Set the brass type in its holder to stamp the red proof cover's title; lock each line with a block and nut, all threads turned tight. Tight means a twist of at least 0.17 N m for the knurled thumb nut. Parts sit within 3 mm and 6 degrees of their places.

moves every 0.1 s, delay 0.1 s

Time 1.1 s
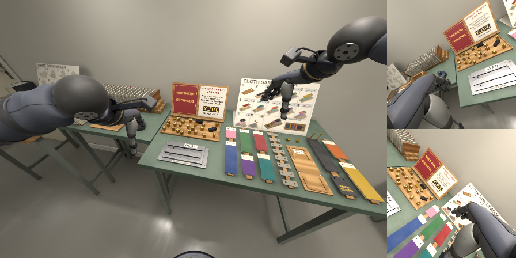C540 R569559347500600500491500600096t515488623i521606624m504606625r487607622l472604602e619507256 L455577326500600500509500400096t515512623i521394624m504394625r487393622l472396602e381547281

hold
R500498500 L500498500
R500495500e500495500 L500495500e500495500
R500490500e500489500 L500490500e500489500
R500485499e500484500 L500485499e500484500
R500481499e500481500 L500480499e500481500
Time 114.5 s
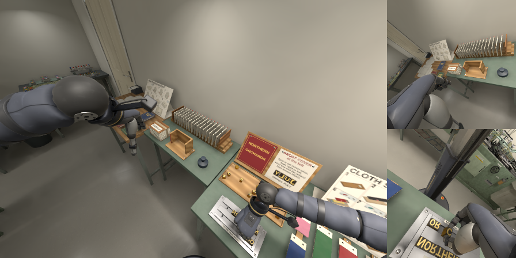C540 R556676284509599510431513429007t516531624i516561625m506545562r490542556l478542551e626596259 L455577326500600500509500400096t515512623i521394624m504394625r487393622l472396602e381547281

R500510497499499499500
hold
R500500501500500500500
hold
hold
R499501500
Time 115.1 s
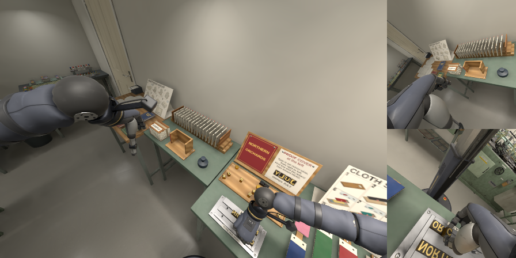C540 R556679282509599510433514427007t516531624i516561625m506545562r490542556l478542551e625598258 L455577326500600500509500400096t515512623i521394624m504394625r487393622l472396602e381547281

R498503500
R497504499
R498505498
R500505499498500503500
R503504501494500506500
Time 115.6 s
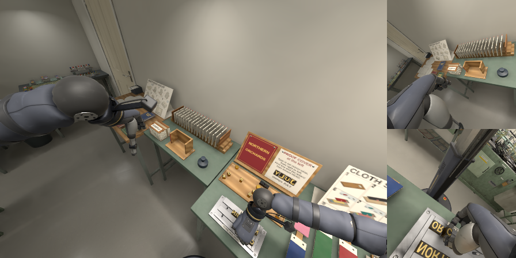C540 R555681282510599510433514427007t516531624i516561625m506545562r490542556l478542551e624599258 L455577326500600500509500400096t515512623i521394624m504394625r487393622l472396602e381547281

R504503501493500507500
R503503501494500506500
R503502500
hold
hold
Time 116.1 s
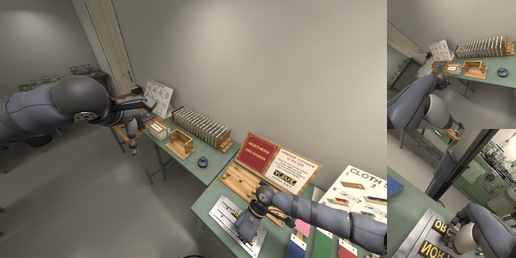C540 R556683282500600500432500427007t516531624i516561625m506545562r490542556l478542551e624599258 L455577326500600500509500400096t515512623i521394624m504394625r487393622l472396602e381547281

hold
Ri501490497r500501500
Rt500505499i500495499
Rt500499500i500501500r500499500
Rt500498500i500501500r500499500
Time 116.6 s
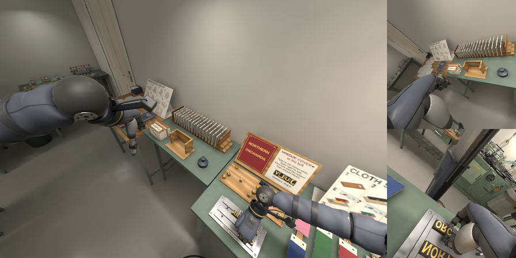C540 R556683282500600501432500427008t516531624i515561625m506545562r490543556l478542551e624599258 L455577326500600500509500400096t515512623i521394624m504394625r487393622l472396602e381547281

Rt500497500i500503500
Rt500497500i500503500
hold
Rt500499500
hold
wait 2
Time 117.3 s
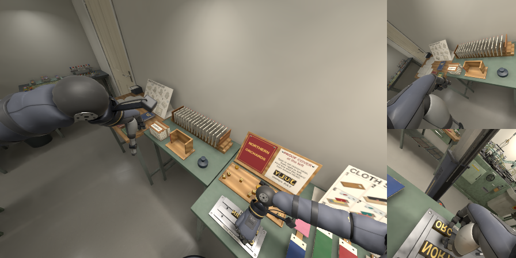C540 R557683282500600501432500427014t516526624i515565625m506545562r490542556l478542551e624599258 L455577326500600500509500400096t515512623i521394624m504394625r487393622l472396602e381547281

R500499499
hold
R500495500i500502500m500499504r500500503l501498502
R500490500m500498507r500499503l501498505
R500489501500501500500m500498508r500499507l500499504
R500493504m500500503l500499503
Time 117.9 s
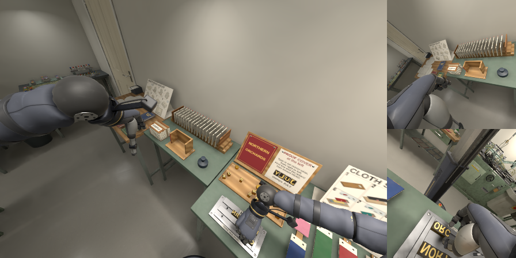C540 R556680282500600501432500427014t515526624i515567626m506543568r490541559l479540554e625598258 L455577326500600500509500400096t515512623i521394624m504394625r487393622l472396602e381547281

R499494515500505500500m500500502r500500504l500500502
R496493528500511500500m500500502r500500502
R495495542500517500500m500499503r500500502l500500502
R494498554500521500500m500500502
R493499560500523500500m500501502l500500502
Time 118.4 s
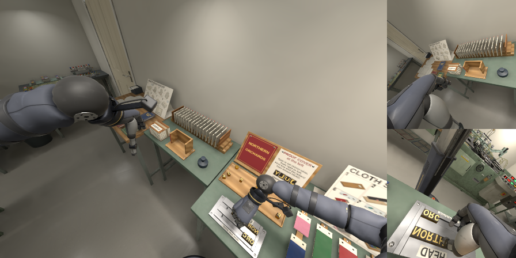C540 R555677297500600500419500442014t515526624i515568626m507542572r490540565l478539557e624599261 L455577326500600500509500400096t515512623i521394624m504394625r487393622l472396602e381547281

R493500561500523500500r500500501
R493500560500523500500l501500501
R493500560501523500500m500501501l501500501
R493499560501523500500
R493500560501523500500e478506525
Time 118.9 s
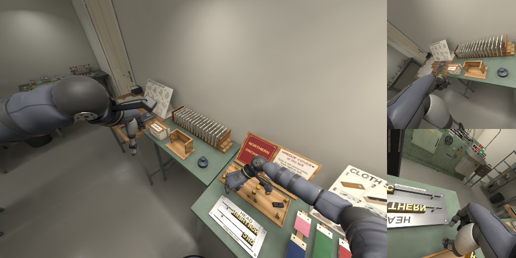C540 R551677330500600499402500483015t515526624i515567626m507544574r490540566l479539559e613606272 L455577326500600500509500400096t515512623i521394624m504394625r487393622l472396602e381547281

R494501553501521500500e479503523
R495502543501517499500
R497504527501511499500
R499506512501505500500
R500505503
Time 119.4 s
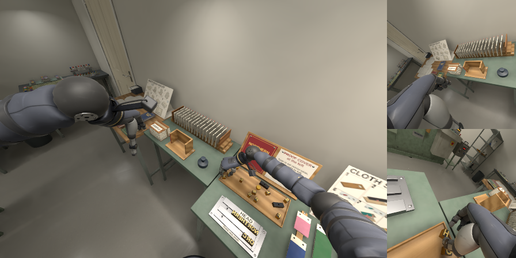C540 R549678353500600499401500513015t515526624i515567626m507544574r490540566l479539559e602609283 L455577326500600500509500400096t515512623i521394624m504394625r487393622l472396602e381547281

hold
hold
R500500500
hold
R499502500
R498506500500501500500
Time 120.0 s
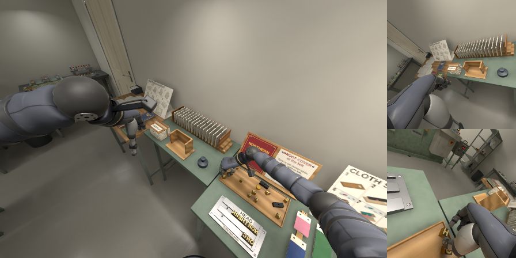C540 R549679353500600500401500514015t515526624i515567626m507544574r490540566l479539559e601610283 L455577326500600500509500400096t515512623i521394624m504394625r487393622l472396602e381548281

R498509500
R499511500
R500509500
R500505500t500501500i500498500
R500502500t500504500i500495500
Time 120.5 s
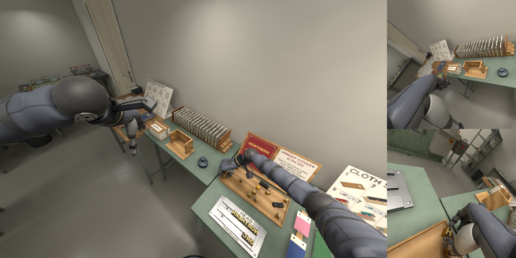C540 R548684353500600500401500515015t515526624i515567626m507544574r490540566l479539559e599611284 L455577326500600500509500400096t515512623i521394624m504394625r487393622l472396602e381548281

Ri500495500
Rt499504500i500494500
Rt499504500
Rt500501500i500497499
Rt501506498i501493497m500500499r500500498l500500499
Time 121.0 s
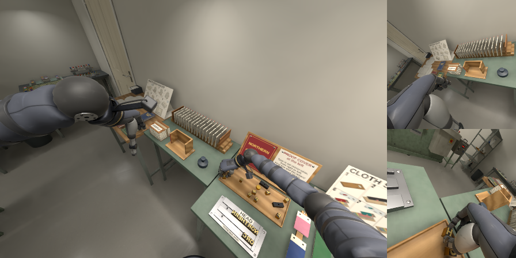C540 R548684354500600500401500515008t515530625i515562626m507544574r490540566l479539559e599612284 L455577326500600500509500400096t515512623i521394624m504394625r487393622l472396602e381548281

Rt502511497i502489496m500500497r500500497l500500497
Rt502513496i502488496r500500497
R500496500t501513496m500500497r500500497l501500497
R500490499m500500497r500500497
R500484498m500500497r500500497l501501498
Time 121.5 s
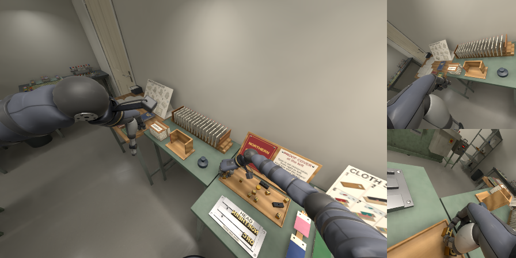C540 R548684353500600500401500515007t516531624i516561625m507544571r490540563l479539556e599611284 L455577326500600500509500400096t515512623i521394624m504394625r487393622l472396602e381548281

R500480496500498500500m500500497r500500497l500500498
R501482487500494500500
R502488474500489500500m500500497r500501497l500500498
R504494459500484500500
R505498448500479500500m500500497l500501498
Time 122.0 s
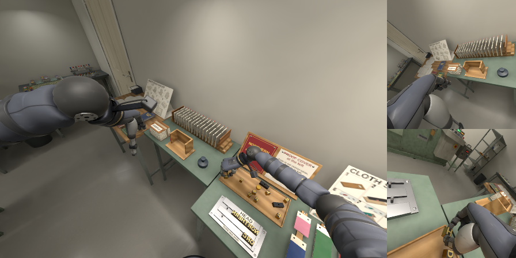C540 R548675347500600500400500506007t515531624i516561625m507544567r490540559l479540553e605608280 L455577326500600500509500400096t515512623i521394624m504394625r487393622l472396602e381548281

R505500443499477500500m500500497r499501499e522491480
R504500442499477500500e521489482
R504500442500476499500
R504501442500476498500m500501499r500501499l500501499
R504501441501476496500
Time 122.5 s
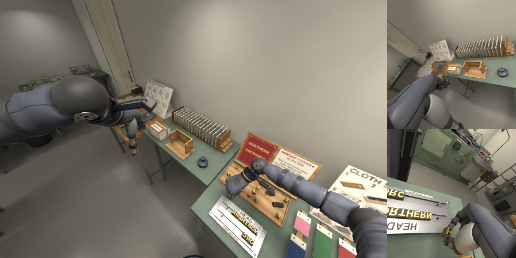C540 R551674317501600501407501464007t515531624i516561625m507544563r490542557l478541551e617603269 L455577326500600500509500400096t515512623i521394624m504394625r487393622l472396602e381547281

R504500441503476495500
R503501448504480495500
R502503458504484495500
R501507473502489496500
R501512488501495498500
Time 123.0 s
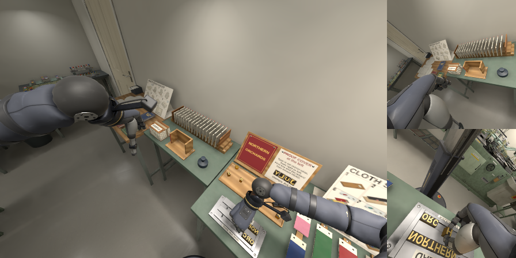C540 R553675288508599509429512431007t515531624i516561625m507545562r490543556l478542551e624598261 L455577326500600500509500400096t515512623i521394624m504394625r487393622l472396602e381547281

R500511497
R500505500
hold
hold
R500500500
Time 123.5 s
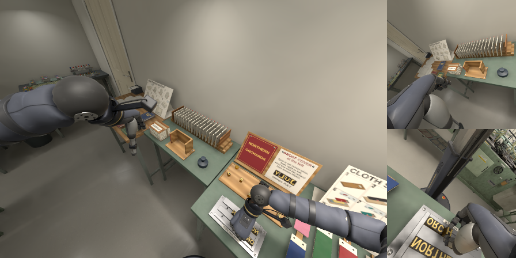C540 R553679285509599510432514428007t515531624i516561625m507545562r490543556l478542551e623600260 L455577326500600500509500400096t515512623i521394624m504394625r487393622l472396602e381547281

R499502500
R498504500
R498505499
R498504498499500500500
R500504500496499503500
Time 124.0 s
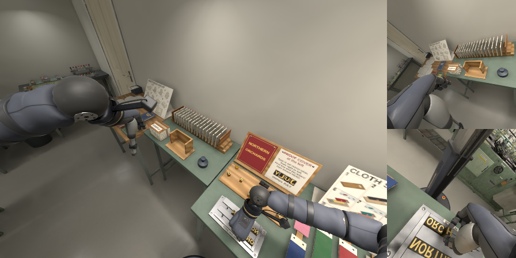C540 R552681285509599510432514428007t515531624i516561625m507545562r490543556l478542551e623601260 L455577326500600500509500400096t515512623i521394624m504394625r487393622l472396602e381547281

R503504502493499507500
R504504501493500507500
R504503499495501504500
R503501499498500502500
hold
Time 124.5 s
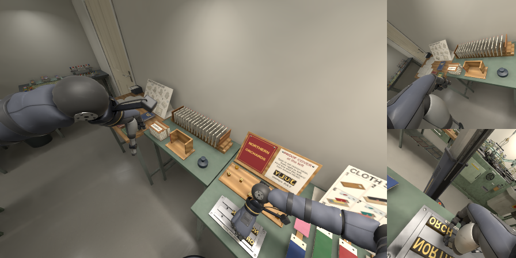C540 R553683285500600500432500427007t515531624i516561625m507545562r490543556l478542551e622601260 L455577326500600500509500400096t515512623i521394624m504394625r487393622l472396602e381547281

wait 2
Rt501509498i501491498
Rt500503499i500497499
Rt500499500i500501500
Rt500498500i500502500
Rt500497500i500503500
hold
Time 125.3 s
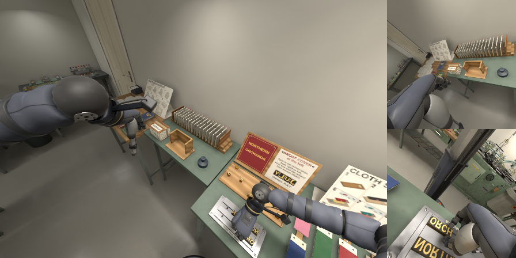C540 R554683285500600500432500427011t515529624i515563625m507545562r490543556l478542551e622601260 L455577326500600500509500400096t515512623i521394624m504394625r487393622l472396602e381547281

Ri500502500
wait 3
R500499500
hold
R500498500i500502500m500499504r500498502l500499501
R500494500m500499506r500498506l501498505
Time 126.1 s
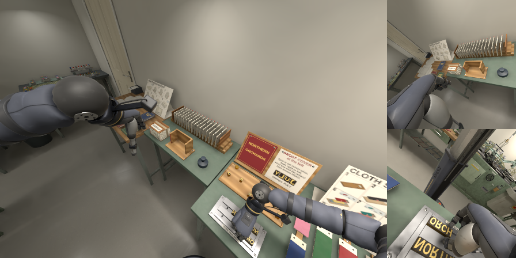C540 R554683285500600500432500427014t515527624i515565625m507545562r490542556l478542551e622601260 L455577326500600500509500400096t515512623i521394624m504394625r487393622l472396602e381547281

R500489500m499500506r500500505l500499504
R501490501500501500500t500499500m499501504r500500503l501499506
R504493504500502500500m499501503r500500502
R513494511500506500500m500500502r500500502l501499504
R523494520500510500500m500500502r500500502l500500502
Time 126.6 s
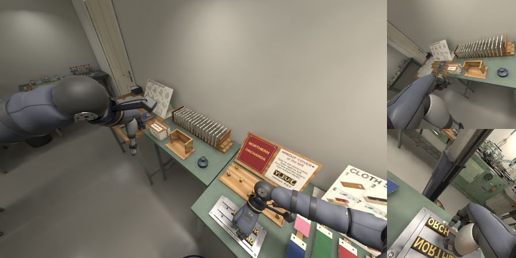C540 R555678286500600501430500429015t515526624i516567625m506545570r490541562l479539558e624599260 L455577326500600500509500400096t515512623i521394624m504394625r487393622l472396602e381547281

R533496528499514500500m500500502r500500502
R540498535500518500500m500500502r500500502
R544500538500519500500
R544500538500519500500m500500501r500499501
R543500538500519500500m500499501
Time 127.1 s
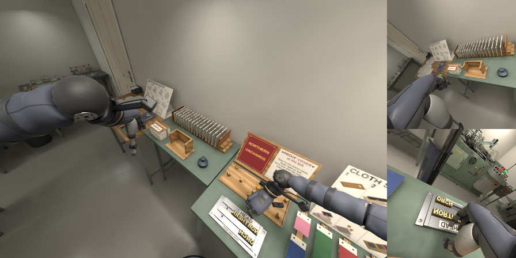C540 R575677303500600500412500453015t515526624i516567625m506545572r490541565l479539559e628591259 L455577326500600500509500400096t515512623i521394624m504394625r487393622l472396602e381547281

R543500537501519500500
R543500537501519500500m500499501
R542500536500519499500m500500501e495504511
R535502531500516499500e494504512
R527503524500512500500
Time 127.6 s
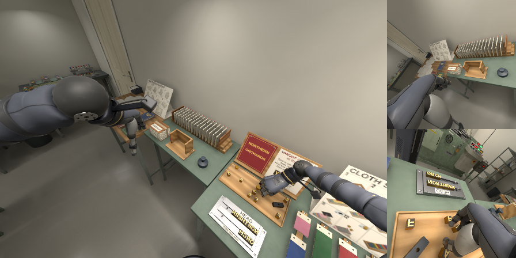C540 R599677324500600500401500488015t515526624i516567625m506544574r490540566l479539559e627592261 L455577326500600500509500400096t515512623i521394624m504394625r487393622l472396602e381548281

R516505514500507500500
R507505506501503499500
R501504501
hold
hold
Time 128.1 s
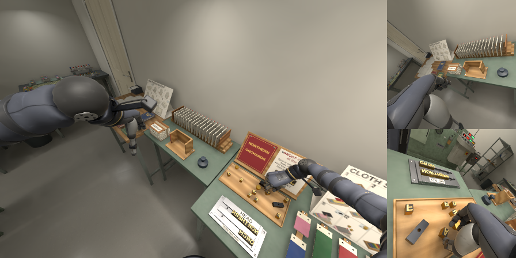C540 R605679329500600500400500497015t515526624i516567625m506544574r490540566l479539559e625594265 L455577326500600500509500400096t515512623i521394624m504394625r487393622l472396602e381547281

hold
R499504500
R498507500500499500500
R498510499
R499511500
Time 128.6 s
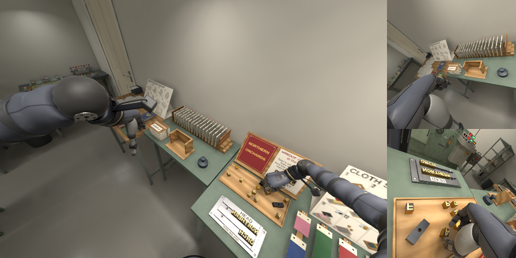C540 R605681329500600500400500496015t515526624i516567625m506544574r490540566l479539559e624595265 L455577326500600500509500400096t515512623i521394624m504394625r487393622l472396602e381547281

R499508500
R500504500t500503500i500496500
Rt500504500
Ri500495500
Rt500503500i500495500
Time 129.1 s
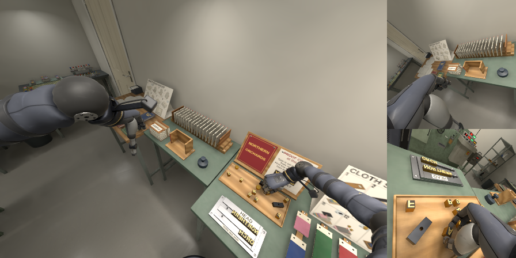C540 R604684329500600500400500496010t515529624i516564625m506544574r490540566l479539559e622598266 L455577326500600500509500400096t515512623i521394624m504394625r487393622l472396602e381547281

Rt500503500
Rt500501500i500498499
Rt501506499i501494498m500500499r500500499l500500499
Rt501511497i502489496m500500497r500500497l501500497
R500499500t501512496i502488496
R500494500t501513496i502488496m500500497r500500497l501501497
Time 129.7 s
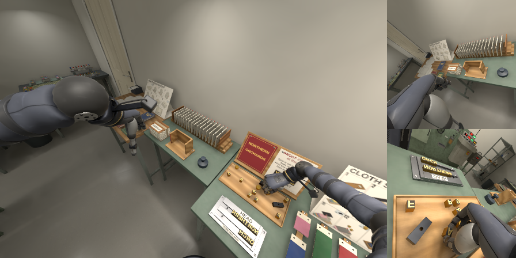C540 R604684329500600500400500496007t515530624i516561625m506544573r490540564l479539558e622598266 L455577326500600500509500400096t515512623i521394624m504394625r487393622l472396602e381547281

R499488500m500500497r500500497
R498483498t501512497m500500497r500500497l500500498
R496480496500498500500m500500497r500500497l500500498
R487484489500494500500
R476490482500490500500m500500497r500501497l500501498
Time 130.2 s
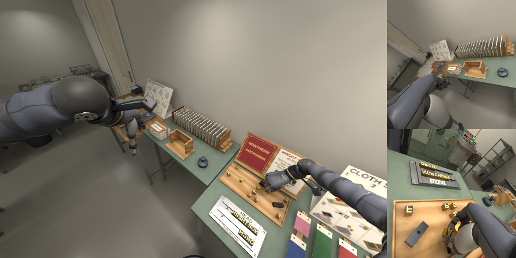C540 R603677328500600500400500495007t515531624i516561625m506544568r490540560l479540554e625594264 L455577326500600500509500400096t515512623i521394624m504394625r487393622l472396602e381547281

R465495474499486500500
R457498468499483500500m500500497l500501498
R454499465500481500500m500500497r499501499e503496496
R454500464500481500500e501499499
R454500465500481499500e498504501
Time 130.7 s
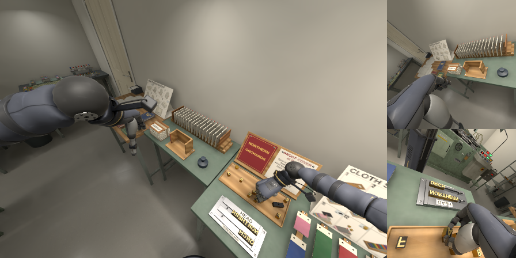C540 R584675314501600500405501467007t515531624i516561625m506544564r490541557l478541552e628590260 L455577326500600500509500400096t515512623i521394624m504394625r487393622l472396602e381547281

R454500465501481498500m500501500r500502499
R454499465503481497500
R455500465504482495500
R461501470504484495500
R470503477503488496500
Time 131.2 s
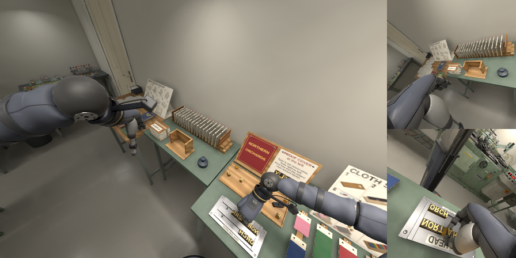C540 R559675294506600505423508436007t515531624i516561625m507545563r490543556l478541551e625595261 L455577326500600500509500400096t515512623i521394624m504394625r487393622l472396602e381547281

R483509486502493497500
R493513494501497499500
R498509498
R500503500
hold
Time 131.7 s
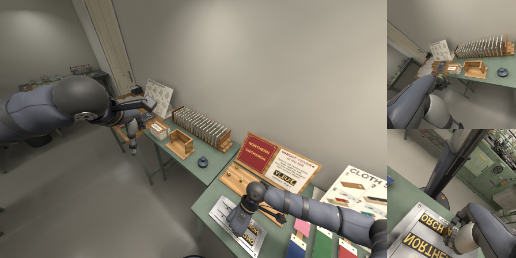C540 R550679288510599510433514427007t515531624i516561625m507545563r490543556l478541551e621602263 L455577326500600500509500400096t515512623i521394624m504394625r487393622l472396602e381547281

hold
hold
R500502499
R499503499
R498504499
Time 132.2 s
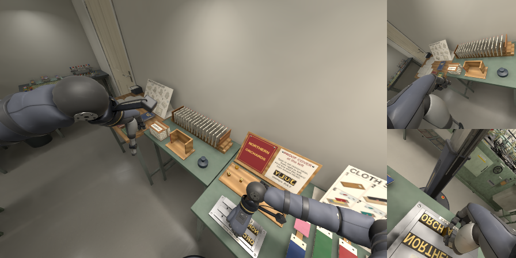C540 R550679288509599510432514428007t515531624i516561625m507545563r490543556l478541551e621602263 L455577326500600500509500400096t515512623i521394624m504394625r487393622l472396602e381547281

R498505498
R501505499497500502500
R504504501493500506500t502513496
R504503501493500507500
R504503500495500505500
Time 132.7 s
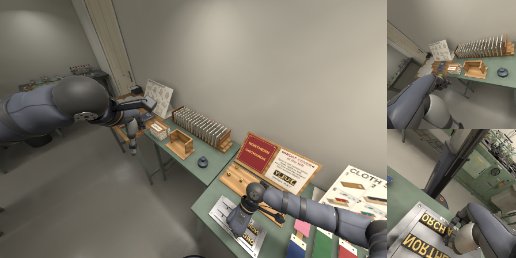C540 R550682287505600505432507427007t515531624i516561625m507545563r490543556l478541551e620603263 L455577326500600500509500400096t515512623i521394624m504394625r487393622l472396602e381547281

R503502500497500503500
R501500500
hold
hold
hold
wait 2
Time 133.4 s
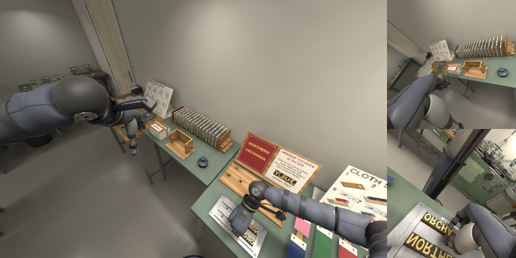C540 R551683287500600500432500427007t516531624i516561625m507545563r490543556l478541551e620603263 L455577326500600500509500400096t515512623i521394624m504394625r487393622l472396602e381547281

R501500499
hold
hold
Rt502510497i501490497
Rt500504499i500496499
Rt500499500i500501500
Rt500498500i500502500
Rt500497500i500503500
Ri500503500
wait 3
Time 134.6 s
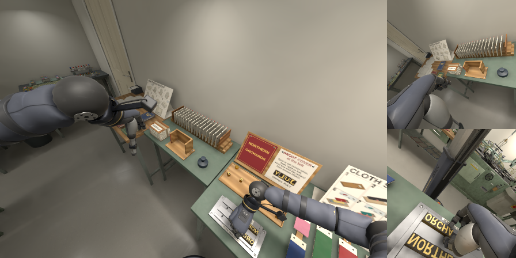C540 R551683287500600500432500427013t515527624i516566625m507545563r490543556l478541551e620603263 L455577326500600500509500400096t515512623i521394624m504394625r487393622l472396602e381547281

hold
R500499500
hold
R500499500i500501500m500499504r500499502l500499502
R500494500t501499500m500498507r500498506l500499503
R500489500t500499500i499501500m500498507r500499505
R501490501500501500500m500500505l501499505
R502494503500503500500m500501503r500500502
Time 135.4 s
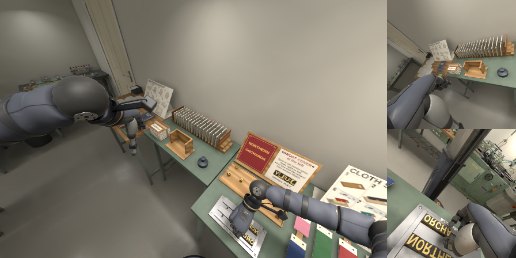C540 R551680287500600500432500427013t515527624i516567625m507543569r490541561l478540554e621602263 L455577326500600500509500400096t515512623i521394624m504394625r487393622l472396602e381547281

R509494511500510500500m500500502r500500502l501499504
R517493521500518500500m500500502r500500502l500500502
R526495531500527500500m500500502r500500502
R533498540500535500500l500500501
R537500544500538500500r500499501
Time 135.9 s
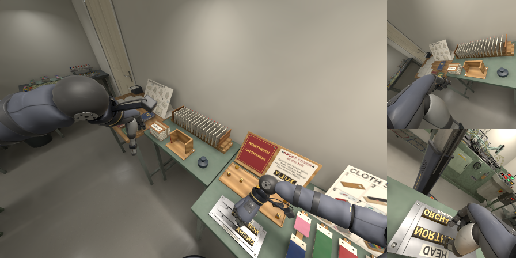C540 R558677296500600500415500448014t515527624i515567625m507543573r490541564l479539559e626596260 L455577326500600500509500400096t515512623i521394624m504394625r487393622l472396602e381547281

R537500544500538500500r500499501
R537500544501538500500r500499501
R536500544501538500500
R531501538501534500500r500500501e503494500
R524503529500527500500
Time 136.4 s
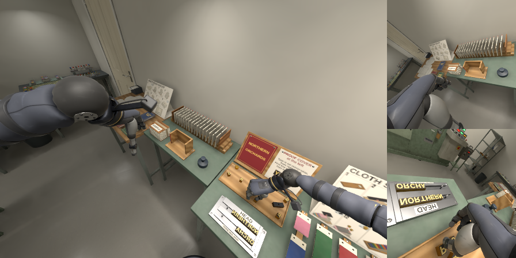C540 R579677320500600500402500518014t515527624i515567625m507543574r490540565l479539560e630590256 L455577326500600500509500400096t515512623i521394624m504394625r487393622l472396602e381547281

R515505519500516499500
R506506509501507499500
R501505502
R500502499500501500500
hold
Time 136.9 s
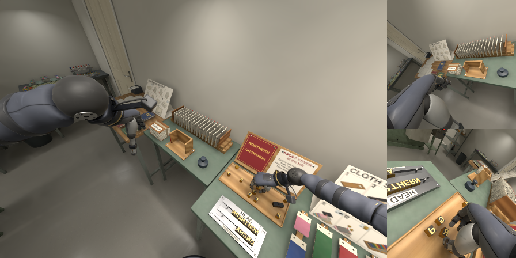C540 R586679329500600500411500545014t515527624i515567625m507543574r490540566l479539560e629590257 L455577326500600500509500400096t515512623i521394624m504394625r487393622l472396602e381547281

hold
hold
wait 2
R499499501
hold
hold
